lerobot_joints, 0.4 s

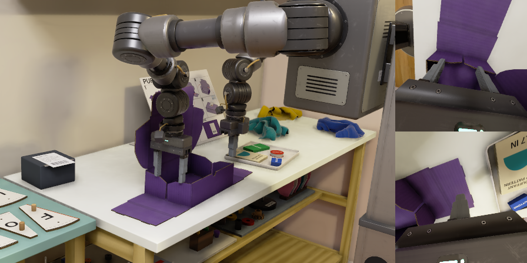R joints 83 28 -120 94 -58 -8 -21, 493 -237 861, 0 0 -100, -7 -100 0, 0. L joints 83 16 -115 96 -63 -9 82, 473 135 881, -1 0 -100, 100 5 -1, 74. Torso joints 844. Camera -382 1250 1390, 55 -80 -26, -81 -58 6
{"right_j1.pos": 83.2, "right_j2.pos": 27.8, "right_j3.pos": -119.8, "right_j4.pos": 93.9, "right_j5.pos": -57.5, "right_j6.pos": -7.8, "right_j7.pos": -20.6, "right_grip.pos": 0, "left_j1.pos": 83.1, "left_j2.pos": 16.3, "left_j3.pos": -115.5, "left_j4.pos": 96.1, "left_j5.pos": -63.4, "left_j6.pos": -8.7, "left_j7.pos": 81.8, "left_grip.pos": 67, "t1.pos": 844.3}

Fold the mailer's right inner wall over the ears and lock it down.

{"right_j1.pos": 79.4, "right_j2.pos": 28.5, "right_j3.pos": -124.0, "right_j4.pos": 83.9, "right_j5.pos": -50.3, "right_j6.pos": -5.3, "right_j7.pos": -44.5, "right_grip.pos": 0, "left_j1.pos": 82.2, "left_j2.pos": 16.1, "left_j3.pos": -115.9, "left_j4.pos": 94.2, "left_j5.pos": -62.7, "left_j6.pos": -8.2, "left_j7.pos": 80.3, "left_grip.pos": 67, "t1.pos": 843.7}
